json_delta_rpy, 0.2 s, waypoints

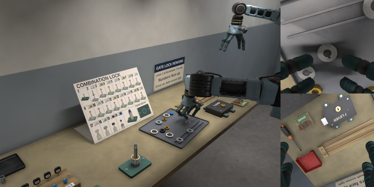R 471 -199 379, 0 0 -100, 44 90 0, 112, tips 19 -66 131, 19 66 131, -19 66 131, -19 -66 131. L 495 161 30, 0 0 -100, 14 99 0, 34, tips 19 25 110, 19 -25 110, -19 -25 109, -19 26 110. Base. Camera -143 1153 660, 66 -64 -39, -69 -72 2

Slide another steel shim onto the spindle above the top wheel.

{"right": {"position": {"x": 0.1, "y": 0.1, "z": -0.1}}, "left": {"position": {"x": -6.8, "y": 0.9, "z": -20.6}, "index": {"index_x": 0.0, "index_y": 0.1, "index_z": 0.5}, "middle": {"middle_x": 0.0, "middle_y": -0.4, "middle_z": 0.7}, "ring": {"ring_x": 0.0, "ring_y": 0.1, "ring_z": -0.1}}}
